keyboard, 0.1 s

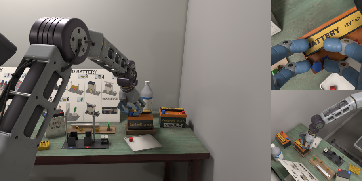R -1 358 961, 17 89 42, 93 0 -37, 18, tips 18 -17 131, 18 17 131, -18 18 130, -18 -17 131. Camera 454, 1 25 97, 100 -4 0

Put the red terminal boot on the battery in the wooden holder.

> r1 s1 z2
